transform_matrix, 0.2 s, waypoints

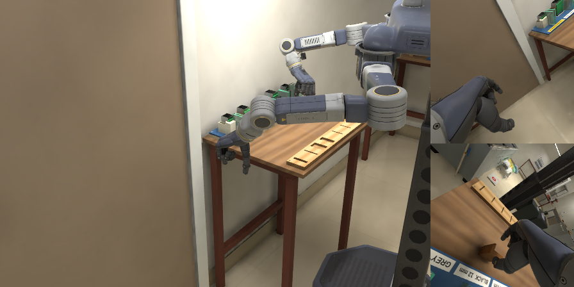R 446 -238 89, 5 20 -98, -97 24 0, 26, tips 15 18 124, 15 76 125, 6 43 74, -10 40 66, -22 40 59. L 390 538 180, 0 0 -100, -96 26 0, 43, tips 15 -7 125, 15 -86 125, 6 -43 74, -10 -40 66, -21 -39 59. Base. Camera -155 1599 880, 44 -77 -46, -88 -48 -3
right matrix: -0.237 -0.970 0.047 0.446 -0.950 0.242 0.197 -0.238 -0.202 0.002 -0.979 0.089; gripper: 0.026; thumb: 0.015 0.018 0.124; index: 0.015 0.076 0.125; middle: 0.006 0.043 0.074; ring: -0.010 0.040 0.066; little: -0.022 0.040 0.059
left matrix: -0.263 -0.965 0.001 0.390 -0.965 0.263 0.001 0.538 -0.001 -0.001 -1.000 0.180; gripper: 0.043; thumb: 0.015 -0.007 0.125; index: 0.015 -0.086 0.125; middle: 0.006 -0.043 0.074; ring: -0.010 -0.040 0.066; little: -0.021 -0.039 0.059
base: 0.000 0.000 0.000

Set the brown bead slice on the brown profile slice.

right matrix: -0.227 -0.973 0.053 0.447 -0.953 0.233 0.195 -0.239 -0.202 -0.006 -0.979 0.076; gripper: 0.025; thumb: 0.015 0.020 0.124; index: 0.015 0.074 0.125; middle: 0.006 0.044 0.074
left matrix: -0.263 -0.965 0.001 0.390 -0.965 0.263 0.000 0.539 0.000 -0.001 -1.000 0.180; index: 0.015 -0.087 0.126; little: -0.021 -0.040 0.059
